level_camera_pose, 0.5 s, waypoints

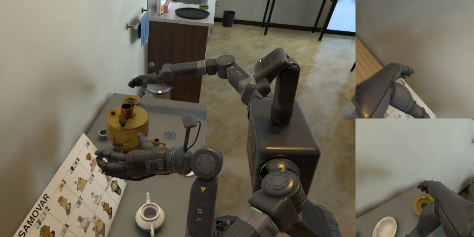R -193 768 1267, -58 71 -39, -56 0 83, 96, tips 15 -23 117, 21 117 118, 4 117 118, -13 118 115, -28 114 95. L -115 456 488, -65 24 72, 74 1 67, 96, tips 15 12 123, 21 -106 124, 4 -106 125, -13 -107 122, -28 -104 102. Base. Camera 921, 4 60 80, 100 -6 0
R452692567442571461444500583096t500500500i500500500m500500500r500500500l500500500 L471614372435524572574501567096t500500500i500500500m500500500r500500500l500500500 B500500500

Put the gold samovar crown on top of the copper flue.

R451711588437573473460500592096t500499500i501499500m500501500
